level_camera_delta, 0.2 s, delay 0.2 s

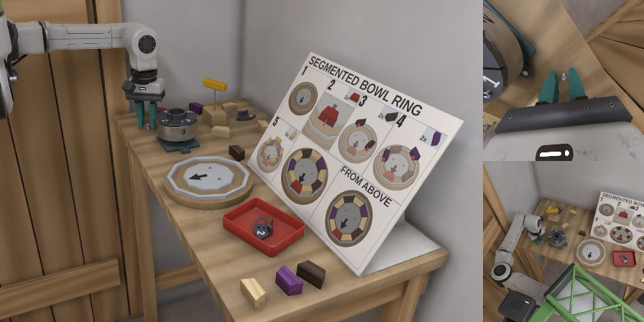R -240 506 1130, 0 100 0, -100 0 7, 23. Base. Camera 527, 2 48 88, 100 -4 0

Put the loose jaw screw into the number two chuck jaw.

R500500500500500500477
